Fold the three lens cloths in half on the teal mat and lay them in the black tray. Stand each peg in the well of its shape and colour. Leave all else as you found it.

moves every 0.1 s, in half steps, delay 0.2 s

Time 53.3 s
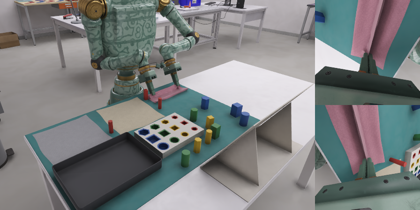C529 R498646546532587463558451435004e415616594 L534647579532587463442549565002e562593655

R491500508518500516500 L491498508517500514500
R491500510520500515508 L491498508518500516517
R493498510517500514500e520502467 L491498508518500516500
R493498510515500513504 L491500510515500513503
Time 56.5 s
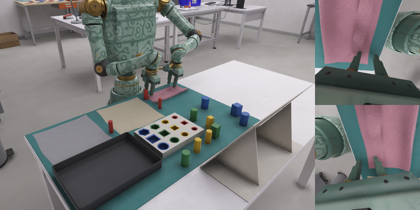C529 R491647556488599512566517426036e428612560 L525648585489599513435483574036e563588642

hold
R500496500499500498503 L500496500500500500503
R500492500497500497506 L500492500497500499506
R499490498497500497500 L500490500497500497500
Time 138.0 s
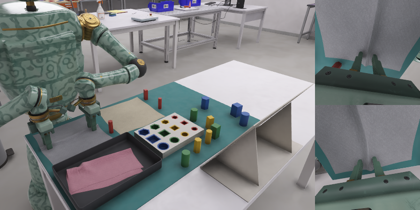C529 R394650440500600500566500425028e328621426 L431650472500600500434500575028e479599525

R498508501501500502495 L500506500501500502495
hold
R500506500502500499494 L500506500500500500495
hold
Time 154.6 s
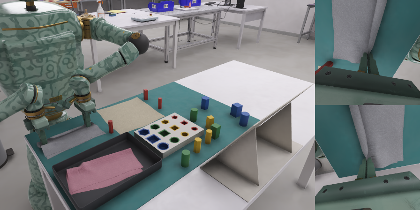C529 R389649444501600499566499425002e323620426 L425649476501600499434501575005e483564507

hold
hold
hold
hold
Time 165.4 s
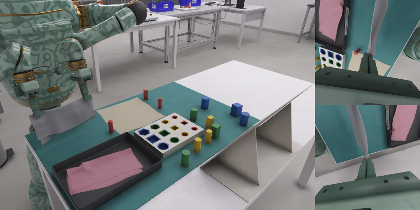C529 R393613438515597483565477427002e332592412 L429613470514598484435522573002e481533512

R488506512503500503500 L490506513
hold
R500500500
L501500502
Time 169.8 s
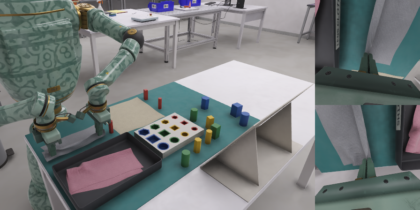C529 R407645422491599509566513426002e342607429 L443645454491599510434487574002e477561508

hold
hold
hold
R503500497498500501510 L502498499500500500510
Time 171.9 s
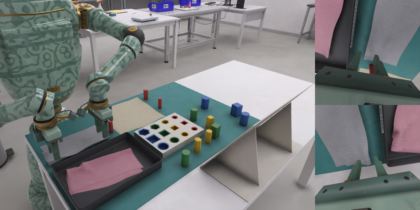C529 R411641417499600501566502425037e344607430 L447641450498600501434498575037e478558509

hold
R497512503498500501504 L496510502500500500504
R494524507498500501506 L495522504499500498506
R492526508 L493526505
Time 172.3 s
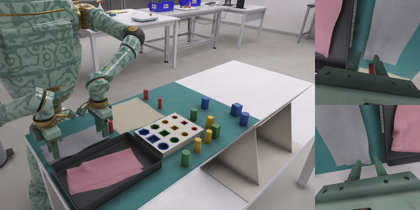C529 R411641417499600501566502425038e344607430 L447641450498600501434498575037e478558509

R493522505 L495520504500500500500
R497518503 L497516503
R499514503 L498514501
R498514501 L500514500
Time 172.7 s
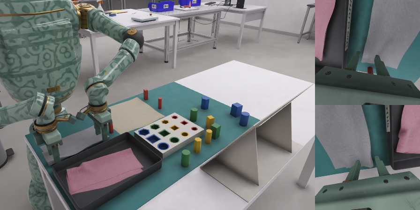C529 R409646419498600501566502425043e342610434 L446646451499600501434498575043e477561508

R498516501 L500516500
R499514503 L500514500
R501508502 L498510501
R500506500
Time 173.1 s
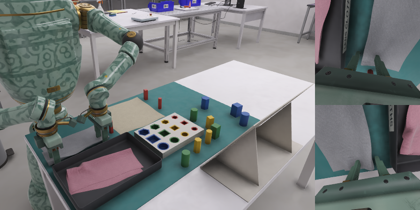C529 R409649419498600501566502425043e342612437 L446650451498600501433498575043e476563508

hold
L500504500
hold
R500506500499500498496 L500504500500500500497
hold
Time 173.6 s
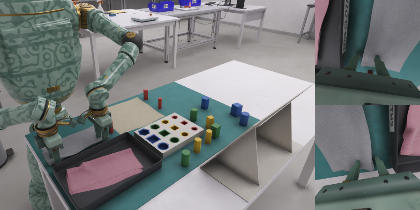C529 R409649419498600501566502425043e343612437 L446650451499600501434498575043e476564508

R502506499499500498493 L502504499499500498495
hold
R503506497 L503506497
R503506497500500500495 L503506497498500501496
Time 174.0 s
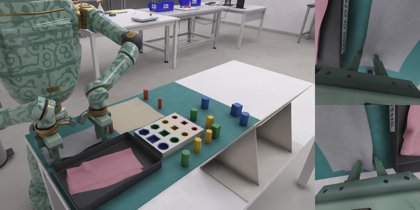C529 R409649419498600501566502425037e343612437 L446650451499600502434498575036e476564508

L503504497
R502506495499500498495 L505504496499500498495
L505504496499500498500
hold
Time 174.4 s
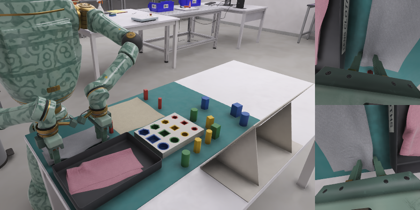C529 R410649419498600502566502425029e343612437 L446650450498600502434498575028e476564508

L504504498
R503506497499500498496 L504504498500500500497
R502506495 L504504498500500500497
L503504497
hold
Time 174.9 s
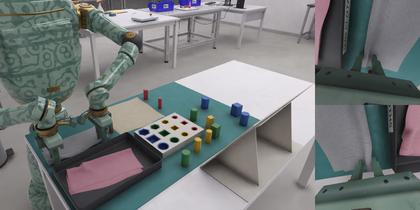C529 R410649418499600502566502425026e343612437 L446650450498600502434498575026e475564508

R501506497498500501496 L504504498499500498495
L504504498
hold
R501506497
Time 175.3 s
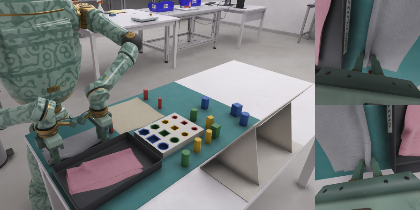C529 R410649418499600501566502425022e343612437 L447650450498600502434498575022e475564508

R500506496499500498495 L504504498498500501496
R502506495
R502506495500500500496 L503504497499500498496
L503504497
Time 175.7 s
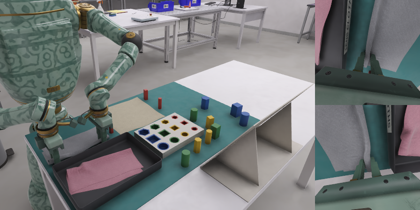C529 R410649418499600501566502425018e344612437 L447650450498600501434498575018e475564508

hold
L504504498
R501506497499500498496 L504504498500500500496
hold
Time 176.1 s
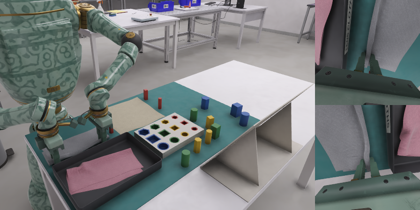C529 R410649418498600502566502425015e344611437 L447650449499600501434498575015e475564508

R503506497500500500495 L503504497500500500495
L505504496
R502504495498500501494e504506509 L505502496497500499494
R502504495497500499494e502506510 L505502496497500499494
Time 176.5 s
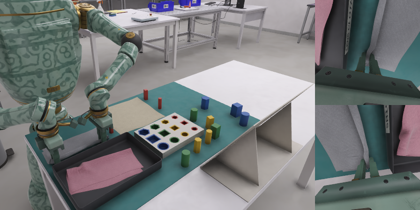C529 R411649417498600502566502425012e344611437 L447650449498600502434497575012e475564507

R503504497499500498494 L505502498500500500494
hold
hold
hold
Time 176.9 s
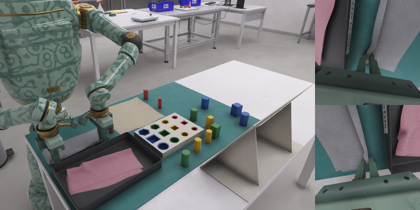C529 R411649417499600501566502425011e345612438 L448650449498600502434498575011e475564507

hold
hold
R501502497 L504502498
R503502497
L503502497
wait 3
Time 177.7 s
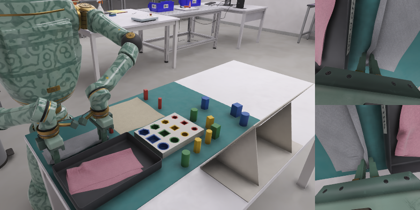C529 R412649417499600501566502425011e345612438 L448650449498600502434497575011e475564507

R499496498 L502494499497500499500
R498488496497500499500 L501486497497500497500
R499474494497500497500 L500474496497500497500
R499464492496500495500 L498464495496500495500
R499458492496500495500 L498458495496500495500
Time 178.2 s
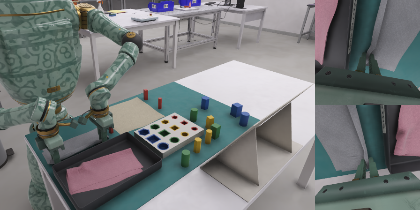C529 R411648416499600500566501425011e345611437 L448649448499600500433499575011e476563508

R499458492494500496500 L499456494496500495500e505464498
R501458493494500496500 L501456493496500495500
R503456492496500495500 L503456492496500495500
R505456491496500495500 L505456491494500496500
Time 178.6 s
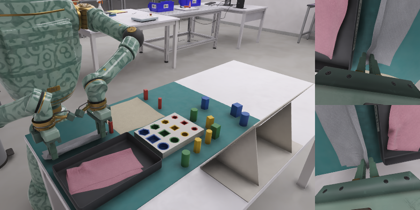C529 R411640414503600497566496425011e344609433 L448640447502600497434504575011e477557507

R507456490496500495500 L507456490494500496500
R507456490494500496500 L508456492496500495500
R509456490494500496500 L508456492496500495500
R509460492496500495500 L508460492496500495500
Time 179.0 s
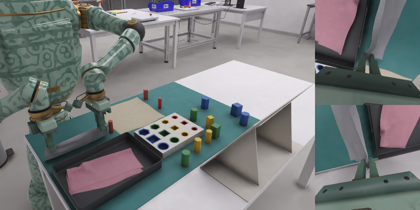C529 R412631413506600493566491425011e344606428 L449631445506600493434509574011e478551508

R509466492496500495500 L509466492496500495500
R507474495 L508474494496500495500
R505482496497500499500 L505482496
R502490499 L502490499
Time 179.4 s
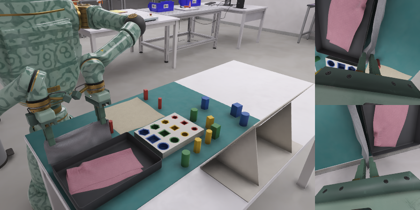C529 R414622411509599489565486426011e345602424 L451623443509599490434514574011e479546508

R500496500499500498500
hold
hold
hold
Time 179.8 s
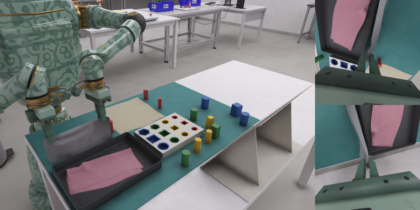C529 R415620410510599488565484426011e346600422 L451620442510599489434515574011e479544509

hold
hold
hold
hold
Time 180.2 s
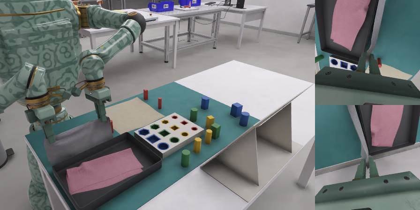C529 R415620410511599488565484426011e346600423 L451620442510599489434515574011e479544509

hold
hold
hold
hold
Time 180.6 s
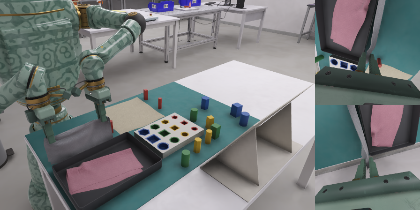C529 R415620410511599488565484426011e346600423 L451620442510599489434515574011e479544509

hold
hold
hold
hold
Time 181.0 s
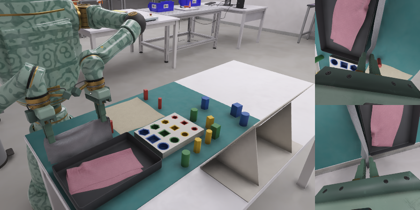C529 R415620410511599488565484426011e346600423 L451620442510599489434515574011e479544509

R506498504 L505498502
R513494505e511492495 L513494505497500499500
R521492508497500499500e518490496 L523492507
R527490508 L529492507
R530492500 L530494500499500498500
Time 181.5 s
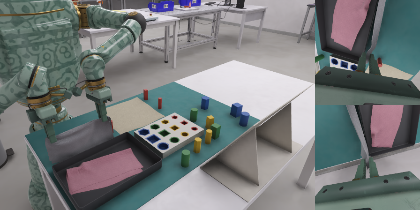C529 R417620410511599488565484426011e347600422 L453620443510599488434516574011e480544510

R532496488499500498500 L531496491
R530502478498500496500 L530500478498500496500
R527504473 L527504473
R527506471497500499500 L526506469497500499500
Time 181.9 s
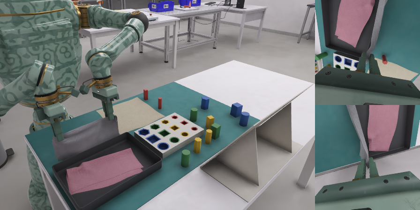C529 R423618410511599487565483426011e353598423 L459619443511599487434517574011e482544512

R526508469497500497500 L526508469497500499500
R525512472497500497500 L525512472497500497500
R523518472497500497500 L523516472
R524520474 L524518474497500497500
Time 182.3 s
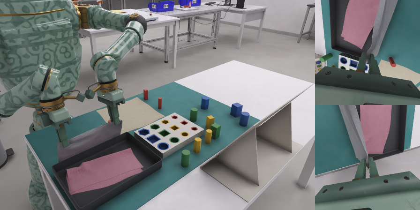C529 R429620404512598486565481426011e359598427 L465620436512598487435518573011e480547510

R522522475497500497500 L524522474497500497500
R522522475 L524522474497500497500
R522522475497500497500 L522522475
R522522475497500497500e526498524 L520522476497500497500
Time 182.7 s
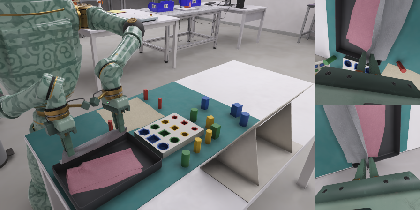C529 R435625397514598485565479427011e365598432 L471625430514598485435521573011e476552506

R519524474e529498527 L520526476
R520526476497500497500e529496527 L520526476
R519528479 L519528479497500499500
R519528479 L519526479
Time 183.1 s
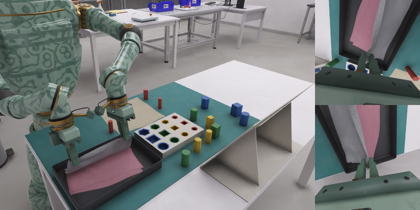C529 R439629393515598484565478427011e370597435 L475630425515597483435522573011e474556503

R519528479497500499500 L517528479
R519528479497500499500 L519528479497500499500
R517528479 L517530479
R514528483 L515528480
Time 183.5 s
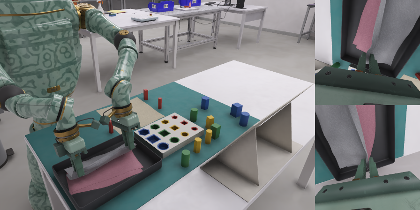C529 R443636388516597483565477427011e375594438 L480636420515597483435523573011e468561499

R513524485 L514524483
R510518487 L510518487
R507510490 L506512493
R503504497 L503504497499500498500
